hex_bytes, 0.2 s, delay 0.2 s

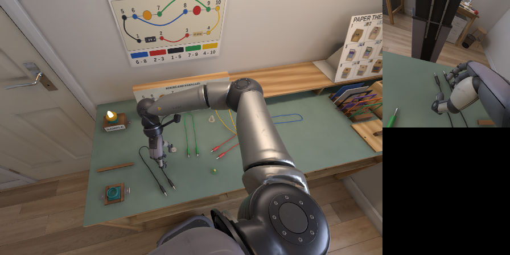R -82 572 250, 39 92 2, -23 12 -97, 20, tips 14 16 91, 14 62 92, 5 37 63, -8 34 55. Base. Head -28 56. Camera 686, 0 83 56, 100 0 0

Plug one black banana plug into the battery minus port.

7829298646EE899937BF2800800800800800800800800800800800800800800800800800
